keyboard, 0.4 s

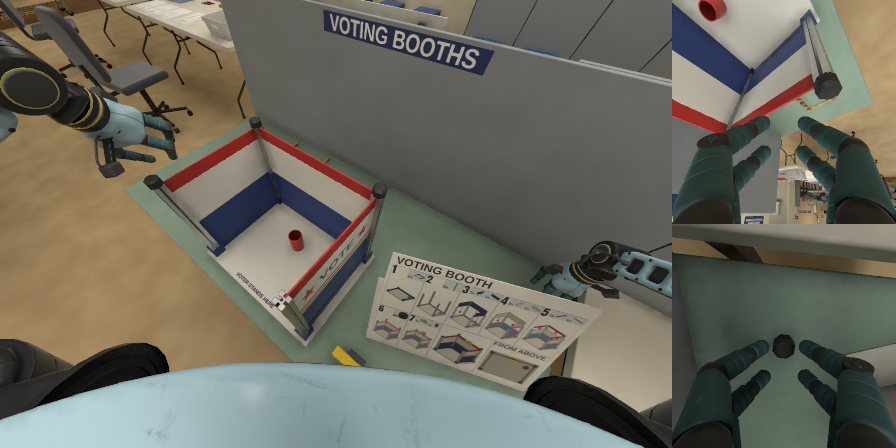R 613 668 207, 0 100 0, -54 0 -84, 30, tips 19 -23 131, 19 23 131, -19 23 131, -19 -23 131. L -368 298 389, -4 85 52, -99 5 -16, 28, tips 18 22 131, 19 -22 132, -19 -22 131, -19 22 131. Base. Camera 730, 0 83 56, 100 0 0

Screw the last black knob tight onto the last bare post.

R> a1 f8 w1 q6 L> x1
